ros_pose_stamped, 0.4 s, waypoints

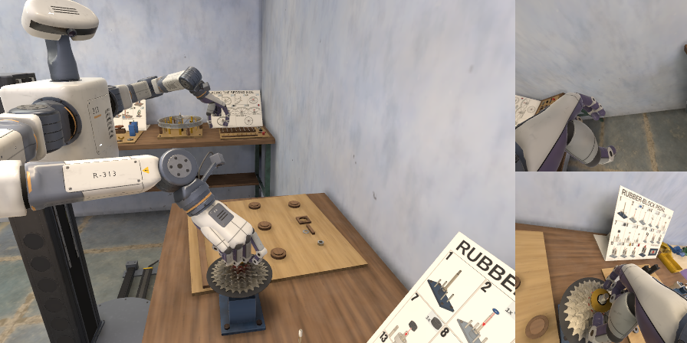R 525 -449 136, 12 17 -98, 81 -59 -1, 27, tips 14 18 107, 16 75 108, 6 44 66, -10 42 58, -22 41 53. L 466 361 237, 1 -1 -100, -86 -50 -1, 55, tips 15 -12 124, 24 -82 125, 7 -82 125, -10 -40 66, -21 -39 59. Base. Camera 513 -963 526, 9 93 -36, 100 -9 0
right_pose: {position: {x: 0.5252, y: -0.4490, z: 0.1364}, orientation: {x: -0.888, y: -0.449, z: -0.090, w: 0.049}}
right_gripper: {position: 0.0270}
right_thumb: {thumb_x: 0.0145, thumb_y: 0.0176, thumb_z: 0.1069}
right_index: {index_x: 0.0164, index_y: 0.0753, index_z: 0.1078}
right_middle: {middle_x: 0.0061, middle_y: 0.0440, middle_z: 0.0659}
right_ring: {ring_x: -0.0099, ring_y: 0.0421, ring_z: 0.0581}
right_little: {little_x: -0.0219, little_y: 0.0410, little_z: 0.0530}
left_pose: {position: {x: 0.4660, y: 0.3613, z: 0.2372}, orientation: {x: 0.867, y: -0.499, z: 0.008, w: 0.001}}
left_gripper: {position: 0.0550}
left_thumb: {thumb_x: 0.0150, thumb_y: -0.0118, thumb_z: 0.1242}
left_index: {index_x: 0.0238, index_y: -0.0819, index_z: 0.1254}
left_middle: {middle_x: 0.0066, middle_y: -0.0817, middle_z: 0.1255}
left_ring: {ring_x: -0.0098, ring_y: -0.0400, ring_z: 0.0660}
left_little: {little_x: -0.0212, little_y: -0.0393, little_z: 0.0592}
base: {forward: 0.0000, left: 0.0000, turn_left: 0.000}

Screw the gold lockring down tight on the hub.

right_pose: {position: {x: 0.5262, y: -0.4505, z: 0.1367}, orientation: {x: -0.693, y: -0.713, z: -0.072, w: 0.077}}
right_gripper: {position: 0.0272}
right_thumb: {thumb_x: 0.0160, thumb_y: 0.0186, thumb_z: 0.1069}
right_index: {index_x: 0.0157, index_y: 0.0741, index_z: 0.1077}
right_middle: {middle_x: 0.0061, middle_y: 0.0435, middle_z: 0.0729}
right_ring: {ring_x: -0.0099, ring_y: 0.0402, ring_z: 0.0643}
right_little: {little_x: -0.0216, little_y: 0.0400, little_z: 0.0578}
left_pose: {position: {x: 0.4667, y: 0.3612, z: 0.2363}, orientation: {x: 0.867, y: -0.499, z: 0.007, w: 0.001}}
left_gripper: {position: 0.0557}
left_thumb: {thumb_x: 0.0151, thumb_y: -0.0118, thumb_z: 0.1241}
left_index: {index_x: 0.0237, index_y: -0.0821, index_z: 0.1254}
left_middle: {middle_x: 0.0066, middle_y: -0.0819, middle_z: 0.1255}
left_ring: {ring_x: -0.0099, ring_y: -0.0402, ring_z: 0.0656}
left_little: {little_x: -0.0213, little_y: -0.0398, little_z: 0.0588}
base: {forward: -0.0001, left: 0.0006, turn_left: 0.000}
